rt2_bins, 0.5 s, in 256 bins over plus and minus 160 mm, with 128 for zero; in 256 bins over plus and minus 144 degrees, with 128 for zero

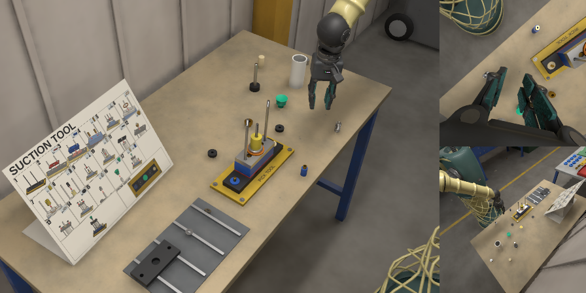R 592 -204 176, 0 1 -100, 96 29 0, 34. Base. Camera 501 951 1058, 24 -68 -69, -94 -34 1

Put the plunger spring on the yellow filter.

0 83 73 72 128 128 128 178 128 128 128
